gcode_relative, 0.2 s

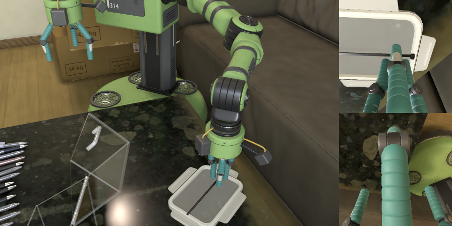R 488 66 239, 0 0 -100, 0 -100 0, 102. L 531 493 26, 0 0 -100, -95 -30 0, 20. Camera 1076 620 586, -74 -35 -57, -43 90 0

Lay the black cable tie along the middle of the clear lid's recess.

T2 G91 G1 X-0.1 Y-0.1 Z0.3
